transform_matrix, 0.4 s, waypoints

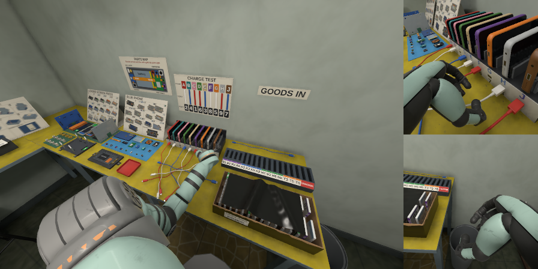R 381 -285 1014, 2 57 -82, 100 -3 0, 14, tips 14 21 91, 14 58 92, 6 37 62. L 486 447 865, 57 10 -82, 18 -98 0, 13, tips 14 -21 90, 14 -58 91, 6 -37 63. Base. Head 43 35. Camera 84 59 1462, 56 56 -61, 69 -73 -4
right matrix: 0.027 0.999 0.019 0.381 0.821 -0.033 0.570 -0.285 0.571 0.000 -0.821 1.014; gripper: 0.014; thumb: 0.014 0.021 0.091; index: 0.014 0.058 0.092; middle: 0.006 0.037 0.062
left matrix: 0.805 0.175 0.567 0.486 0.142 -0.985 0.102 0.447 0.576 -0.002 -0.817 0.865; gripper: 0.013; thumb: 0.014 -0.021 0.090; index: 0.014 -0.058 0.091; middle: 0.006 -0.037 0.063
base: 0.000 0.000 0.000
head: 0.758 0.618

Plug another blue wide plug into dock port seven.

right matrix: 0.027 0.999 0.019 0.381 0.821 -0.033 0.569 -0.285 0.570 0.000 -0.822 1.014
left matrix: 0.791 -0.257 0.556 0.451 -0.210 -0.967 -0.147 0.421 0.575 0.000 -0.818 0.871; gripper: 0.014
